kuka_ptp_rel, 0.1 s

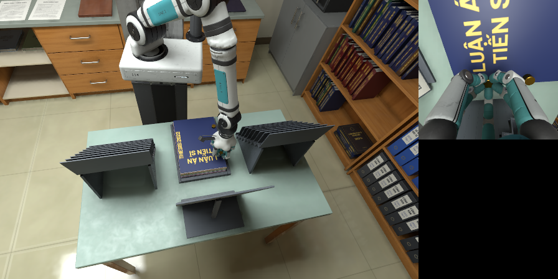R joints -47 47 117 0 16 -84, 355 320 75, 0 0 -100, -66 75 0, 14, tips 0 -15 146, 14 -4 146, 9 12 145, -8 13 145, -15 -4 145. Torso joints 824. Base. Camera 907 184 978, -57 7 -82, 2 100 8

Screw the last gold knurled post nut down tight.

PTP_REL {A1 -0.09, A2 0.02, A3 -0.01, A4 0.02, A5 0.06, A6 11.41}
GRIP(0.1)
